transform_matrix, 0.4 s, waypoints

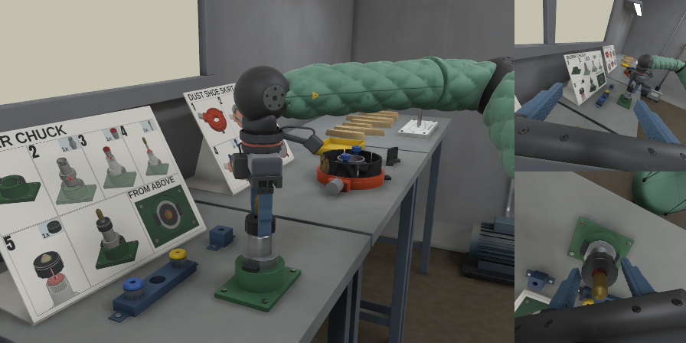R 545 -334 124, 1 0 -100, -65 76 0, 62. L 579 240 354, 42 -90 -14, -91 -42 3, 110. Base. Camera 169 312 429, 49 -82 -28, -86 -51 0
right matrix: -0.764 -0.646 0.006 0.545 -0.646 0.764 0.002 -0.334 -0.006 -0.002 -1.000 0.124; gripper: 0.062
left matrix: 0.089 -0.905 0.416 0.579 -0.110 -0.424 -0.899 0.240 0.990 0.034 -0.138 0.354; gripper: 0.110
base: 0.000 0.000 0.000

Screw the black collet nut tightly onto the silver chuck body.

right matrix: -0.765 -0.643 0.006 0.545 -0.643 0.765 0.002 -0.334 -0.005 -0.003 -1.000 0.123; gripper: 0.041
left matrix: 0.088 -0.905 0.416 0.579 -0.110 -0.424 -0.899 0.239 0.990 0.033 -0.137 0.354
base: 0.000 0.001 0.000
